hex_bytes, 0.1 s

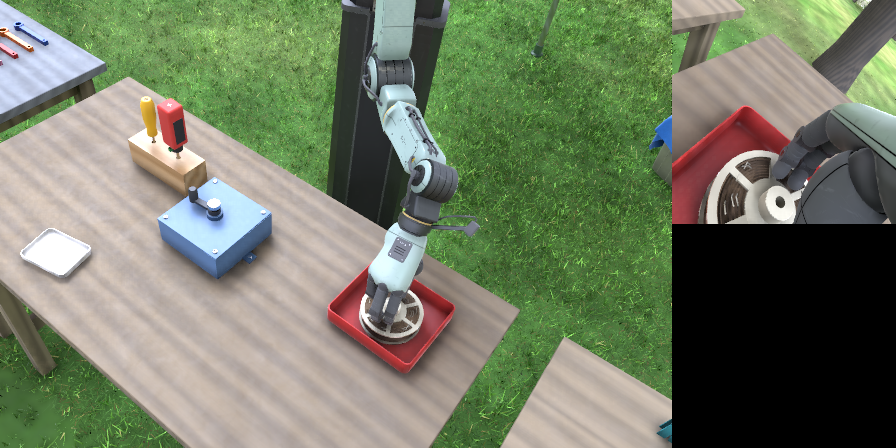R 187 966 674, 1 100 0, -54 0 -84, 50, tips 20 22 148, 31 90 150, 8 91 150, -14 49 78. Camera 1021, 6 74 67, 100 -7 0

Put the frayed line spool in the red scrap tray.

7F97F67E7800800800907800800800800800800800800800800800800
